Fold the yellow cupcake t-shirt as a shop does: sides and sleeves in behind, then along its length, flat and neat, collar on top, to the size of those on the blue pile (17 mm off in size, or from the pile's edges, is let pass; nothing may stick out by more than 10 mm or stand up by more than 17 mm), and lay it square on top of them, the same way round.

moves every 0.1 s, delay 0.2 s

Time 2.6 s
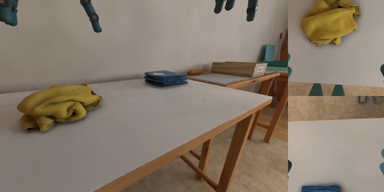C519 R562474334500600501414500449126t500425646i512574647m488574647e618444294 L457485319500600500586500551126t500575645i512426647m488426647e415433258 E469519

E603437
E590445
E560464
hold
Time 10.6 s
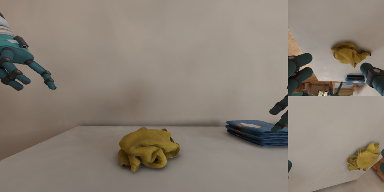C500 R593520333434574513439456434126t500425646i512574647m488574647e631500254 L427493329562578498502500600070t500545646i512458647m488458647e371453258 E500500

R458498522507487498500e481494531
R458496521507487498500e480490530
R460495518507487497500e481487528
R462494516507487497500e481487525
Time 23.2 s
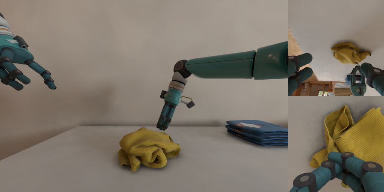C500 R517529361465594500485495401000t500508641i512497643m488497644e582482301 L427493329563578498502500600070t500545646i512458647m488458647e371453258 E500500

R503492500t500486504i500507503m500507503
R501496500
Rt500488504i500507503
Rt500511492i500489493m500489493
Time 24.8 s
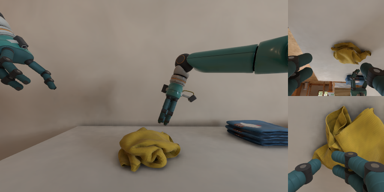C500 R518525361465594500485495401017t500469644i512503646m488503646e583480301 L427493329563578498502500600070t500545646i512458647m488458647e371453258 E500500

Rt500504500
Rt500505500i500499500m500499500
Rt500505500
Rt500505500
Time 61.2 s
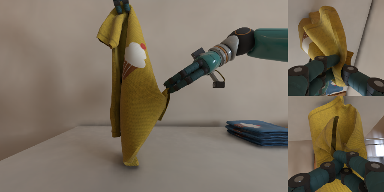C500 R518495333415553501499500400000t500503643i512505647m488495644e615490280 L484438333520592534494466594000t500507645i512497646m488495647e416417277 E500500

R493506500
hold
hold
hold
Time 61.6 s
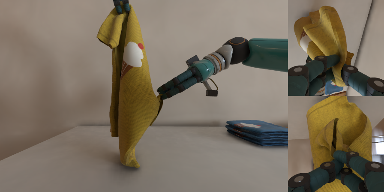C500 R514498333413550501499500400000t500503643i512505647m488495644e614493281 L484438333520592534494466594000t500507645i512497646m488495647e416417277 E500500

Rt500516489i500483490m500490493
Rt500493499i500503497m500511500
Rt500475502i500516499m500526502
Rt500468503i500524500m500531503
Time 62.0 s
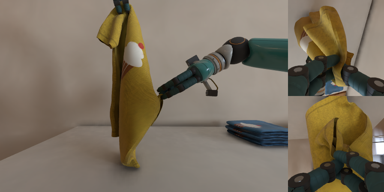C500 R514498333413550501499500400000t500503643i512505647m488496644e614493281 L484438333520592534494466594000t500507645i512497646m488495647e416417277 E500500

Rt500464505i500528502
Rt500481502i500515501
Rt500495500i500504500
Rt500502500i500499500
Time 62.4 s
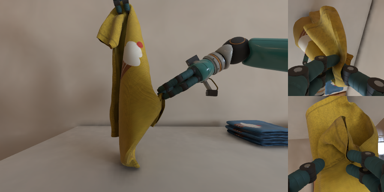C500 R514498333413550501499500400038t500471645i512527646m488524646e614493281 L484438333520592534494466594000t500507645i512497646m488495647e416417277 E500500

hold
hold
hold
R501500500t500499500i500501500m500502500
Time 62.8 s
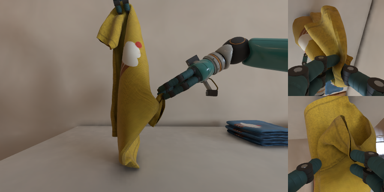C500 R514498333413550501499500400041t500470645i512529646m488528646e614493281 L484438333520592534494466594000t500507645i512497646m488495647e416417277 E500500

R509499500t500492500i500507500m500508500
R519497500
R526496500i500506500
R530496499
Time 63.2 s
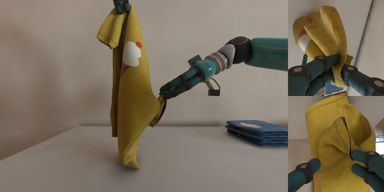C500 R516498333413550501499500400048t500467645i512532646m488532647e614493280 L484438333520592534494466594000t500507645i512497646m488495647e416417277 E500500

R533495500e515493485
R534495500e515491485
R534494500
R532495500
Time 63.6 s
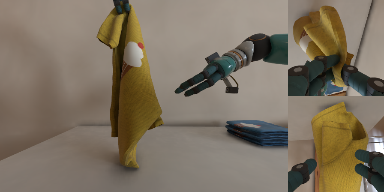C500 R530496333413550502499500400055t500463645i512535646m488535646e620491274 L484438333520592534494466594000t500507645i512497646m488495647e416417277 E500500

R527495500
R521497500
R512498500
hold
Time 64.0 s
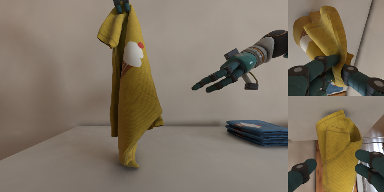C500 R543494333413550501499500400056t500463645i512536646m488536646e625489269 L484438333520592534494466594000t500507645i512497646m488495647e416417277 E500500

hold
hold
hold
hold
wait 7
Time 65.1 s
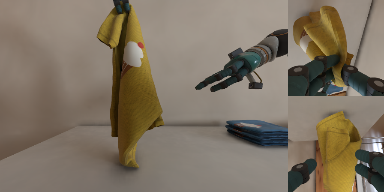C500 R545493333413550501499500400056t500463645i512536646m488536646e626488268 L484438333520592534494466594000t500507645i512497646m488495647e416417277 E500500

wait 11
B503501500
B513505499
R500501502 B527510498
B537513498
B538513498
B529510498
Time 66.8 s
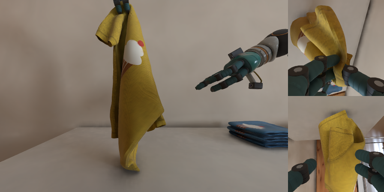C500 R545493333413550502499501400056t500463645i512536646m488536646e625489269 L485438332520591535494465594000t500507645i512497646m488495647e416417278 E500500

B513505499
hold
hold
hold
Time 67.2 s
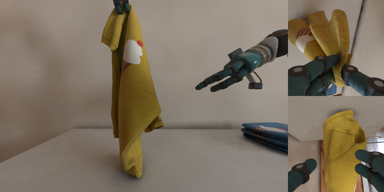C500 R545494333413550501499500400056t500463645i512536646m488536646e626488267 L484439333521592534494467594000t500507645i512497646m488495647e416417276 E500500

hold
hold
hold
L500499499
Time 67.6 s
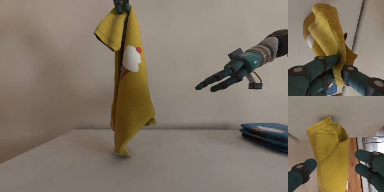C500 R545493333413550501499500400056t500463645i512536646m488536646e626489268 L484438333520592534494466594000t500507645i512497646m488495647e416417277 E500500

hold
R500500500
R500500500
L500499500501502501500
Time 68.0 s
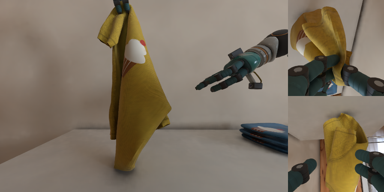C500 R545493333413550501499500400056t500463645i512536646m488536646e625489268 L484438333520592534494466594000t500507645i512497646m488495647e416417277 E500500

R501500499 L501499501501505502500
L502499503501507503500
R501500499 L501500503502508503500
R501500499 L501499503502509503500
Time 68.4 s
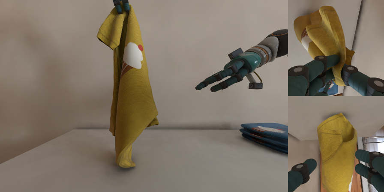C500 R545493333413550501499500400056t500463645i512536646m488536646e626489268 L484438333520592535498465594000t500507645i512498646m488495647e416417277 E500500

R501500498 L501499503502510503500
R502500498 L502499504502510504500
L502499504503511504500
R502500499 L502499504503511504500
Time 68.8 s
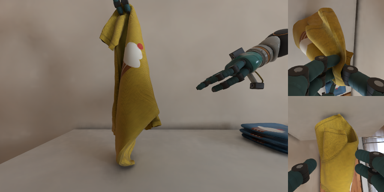C500 R546493333413550501499500400056t500463645i512536646m488536646e626488267 L485438334521592534512463592000t500506645i512498646m488495647e417418278 E500500

R502500498 L501499504503512505500
R502500498 L501498504503513505500
R502500498 L502498505503513505500
R501500498 L502499505503513505500
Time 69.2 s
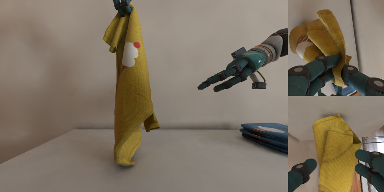C500 R546493332413550501499500400056t500463645i512536646m488536646e627488266 L486437336520592535530461587000t500506645i512498646m488495647e419418279 E500500

R502500498 L502499504503513505500
R502500498 L502498504503514505500
R502500498 L502498505503514505500
R502500498 L502499505503514505500
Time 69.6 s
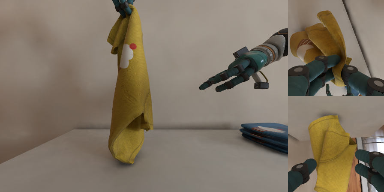C500 R547493331413550501499500400056t500463645i512536646m488536646e627488265 L487437338520592535550460577000t500506645i512498646m488495647e421419281 E500500

R502500498 L502499505503514506500
R502500498 L502498505503514506500
R502500498 L502498505503514505500
R502500498 L502499505503514505500
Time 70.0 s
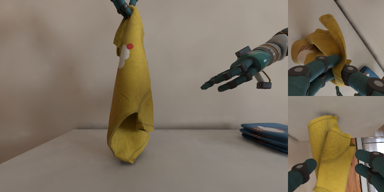C500 R548493330413550501499500400056t500463645i512536646m488536646e628488264 L487436340520592534568462563000t500506645i512498646m488495647e424420282 E500500

R501500498 L502499505503513505500
R501500498 L502498504503513505500
R502500498 L502499504503513504500
R502500498 L502499504503512504500
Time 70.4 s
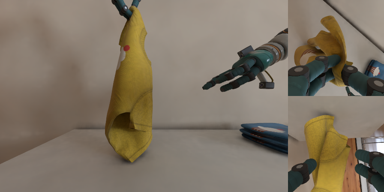C500 R549493329413550501499500400056t500463645i512536646m488536646e629488263 L488435343520592534584466543000t500506645i512498646m488495647e427420284 E500500

R502500499 L502499504503511504500
R502500499500499500500 L502499504503511504500
L501499504502510504500
R501500499 L501499503502509504500
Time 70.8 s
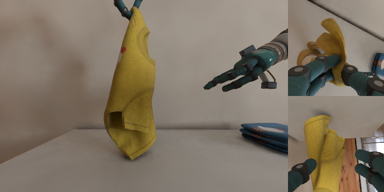C500 R550493329413550501499500400056t500463645i512536646m488536646e629488263 L489435344520592535591469528000t500506645i512499646m488495647e428421284 E500500

R501500498 L501499503502509503500
R501500498 L501499503502508503500
R501500499 L501499502502507503500
L501499501501505502500
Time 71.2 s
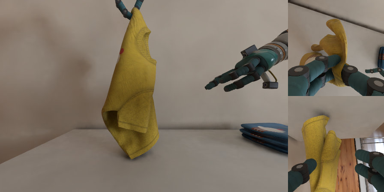C500 R550493328413550501500500400056t500463645i512536646m488536646e629488262 L490435346520592535596474513000t500506645i512499646m488495647e430421285 E500500

hold
hold
hold
hold
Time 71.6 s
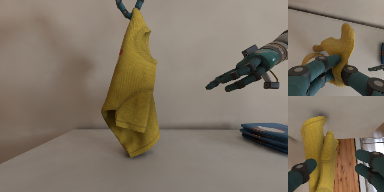C500 R550493328413550501500500400056t500463645i512536646m488536646e630488262 L490434347520592535597477506000t500506645i512499646m488495647e431421285 E500500

hold
hold
R501499500
hold
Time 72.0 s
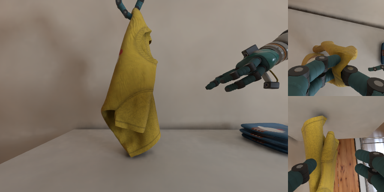C500 R550493328413550501500500400056t500463645i512536646m488536646e630488262 L490434347520592535597476506000t500506645i512499646m488495647e431421285 E500500

hold
hold
hold
hold
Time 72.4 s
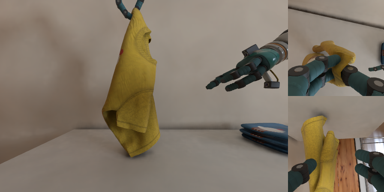C500 R551493328413550501500500400056t500463645i512536646m488536646e630487262 L490434347520592535597476506000t500506645i512498646m488495647e431421285 E500500

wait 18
R496501511499498503500t500505500i500495500m500495500
R492501524499496505500
R488502531499494506500m500495500e474511534 L500500501
R486502531499493507500t500501500i500499500m500499500e470509535
R483502529499492508500t500507499i500495499m500495499e466509535
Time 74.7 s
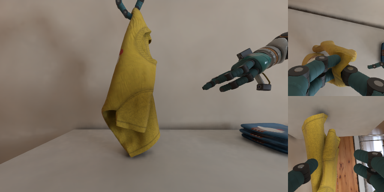C500 R549493333411546497503499400050t500466645i512533646m488533647e625491268 L490434347520592535597476506000t500506645i512498646m488495647e431421285 E500500

R480503526499492509500t500502500i500498500m500498500e464508533
R478503521499492509500t500506499i500495499m500495499
R476503515499492509500t500499501i500500501m500500501
R474503508499492510500
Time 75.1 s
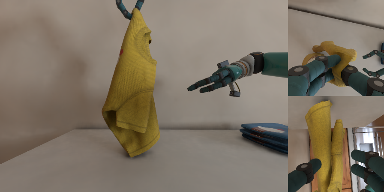C500 R542494345408535485515498401041t500471645i512529646m488529646e611494283 L490434347520592535597477506000t500506645i512498646m488495647e431421285 E500500

R474503502498492509500
R475503496498492508500t500499500
R475503492498493508500e480516506
R477504489498494507500e484518502 Le500498498
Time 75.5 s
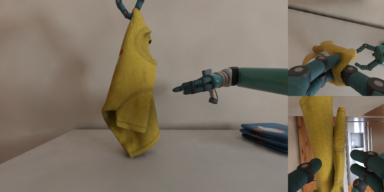C500 R530495349406522473528499404042t500470646i512529647m488529647e597497292 L490434347520592535597477506000t500506645i512498646m488495647e431421285 E500500

R480504489498496506500
R489500493499498503500
R497501497499499501500
hold
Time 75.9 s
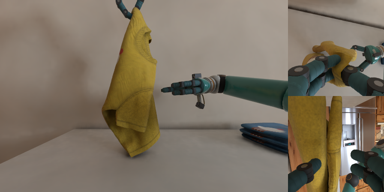C500 R520496344408510463537500407042t500470645i512529647m488529647e589504293 L490434346520592535597476506000t500506645i512498646m488495647e431421285 E500500

hold
hold
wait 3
R496501499
R492501497
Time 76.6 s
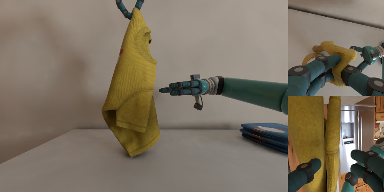C500 R520496343408510463537500407042t500470645i512529647m488529647e589504293 L490434347520592535597476506000t500506645i512498646m488495647e431421285 E500500

R490501496 Lt500470480
R489501496
R488502496e493509499
R487502495e492510499
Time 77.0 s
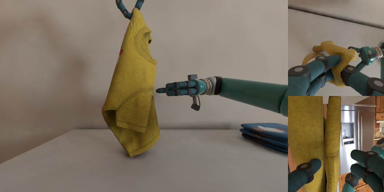C500 R516497342408510463537500407042t500470645i512529647m488529647e589506293 L490434347520592535597476506000t500506645i512498646m488495647e431421285 E500500

R486501495
R486501495
R487502495
R488501496
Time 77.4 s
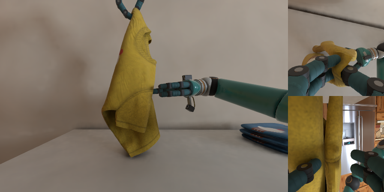C500 R510497340408510463537500407042t500470645i512529647m488529647e586509292 L490434347520592535597476506000t500506645i512499646m488495647e431421285 E500500

R490501496
R492501497
R495501498
hold
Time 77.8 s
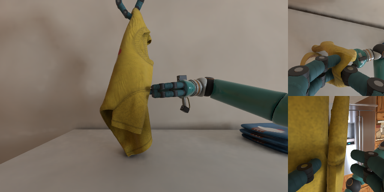C500 R505498338408510463537500407042t500470645i512529647m488529647e585511292 L490434347520592535597476506000t500506645i512498646m488495647e431421285 E500500

R500500500
hold
hold
hold
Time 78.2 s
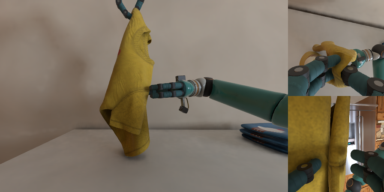C500 R505498338408510463537500407042t500470645i512529647m488529647e584512292 L490434347520592535597476506000t500506645i512498646m488495647e431421285 E500500

hold
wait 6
R499500499t500505500i500494500m500494500
R498500498
R497500498t500505500i500494500m500494500
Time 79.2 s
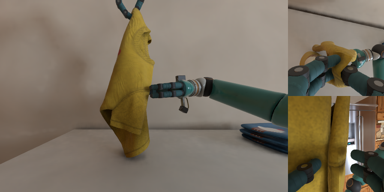C500 R505498338408510463537500407042t500470645i512529647m488529647e584512292 L490434347520592535597476506000t500506645i512498646m488495647e431421285 E500500

R497500497t500505500i500495500m500495500
R496501497t500502499i500498499m500497499
R496501497t500510497i500492497m500492497
R497500497t500501500i500498500m500498500
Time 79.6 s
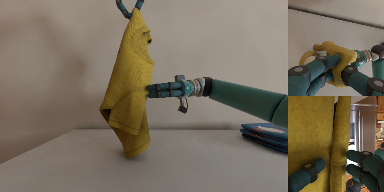C500 R503498337408510463537500407029t500476645i512522647m488522647e584512292 L490434347520592535597476506000t500506645i512498646m488495647e431421285 E500500

R498500498t500505499i500496499m500496499
Rt500508498i500494499m500494499
Ri500493498m500493498
Rt500504499i500496499m500496499
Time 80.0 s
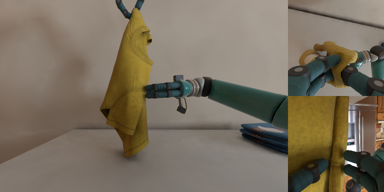C500 R502498336408510463537500407019t500481644i512518646m488517646e584513291 L490434347520592535597476506000t500506645i512498646m488495647e431421285 E500500

Rt500500501i500499500m500499500
Rt500497502i500501501m500501501
Rt500497502
Ri500501501m500501501
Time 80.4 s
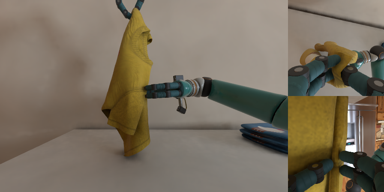C500 R502498336408510463537500407009t500487643i512513644m488512645e584513291 L490434347520592535597476506000t500506645i512498646m488495647e431421285 E500500

Rt500498501i500501501
Rt500501500i500499500m500498500
Rt500511495i500491497m500491497
Rt500522489i500483493m500483493
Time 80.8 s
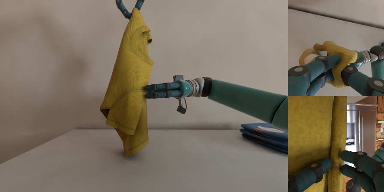C500 R502498336408510463537500407013t500484645i512514646m488514646e584513291 L490434347520592535597476506000t500506645i512498646m488495647e431421285 E500500

Rt500526485i500479490m500479490
Rt500519489i500483492
hold
Rt500518489m500484492
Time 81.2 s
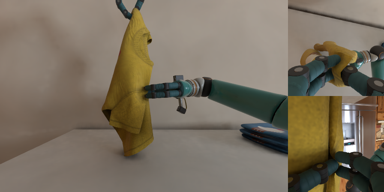C500 R502498336408510463537500407000t500495640i512506643m488506643e584513291 L490434347520592535597476506000t500506645i512498646m488495647e431421285 E500500

hold
Rt500519489i500483492
Rm500484492
hold
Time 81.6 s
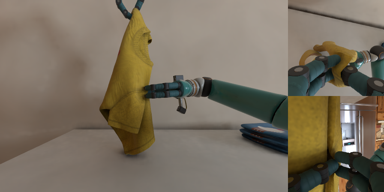C500 R502498336408510463537500407000t500495641i512506643m488506643e584513291 L490434347520592535597476506000t500506645i512498646m488495647e431421285 E500500

Rm500483492
hold
Rt500520488
Ri500482491m500483491
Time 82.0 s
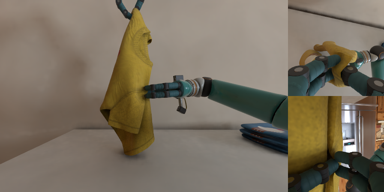C500 R502498336408510463537500407000t500495641i512506644m488505644e584513291 L490434347520592535597476506000t500506645i512498646m488495647e431421285 E500500

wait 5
R500500497499502498500 L501500501
R501500494497504496500 L501501502500501500500
R502499493496505495500 L501501502
R502498493495506495500 L501501502500501501500
R502498492495506495500 L501501502
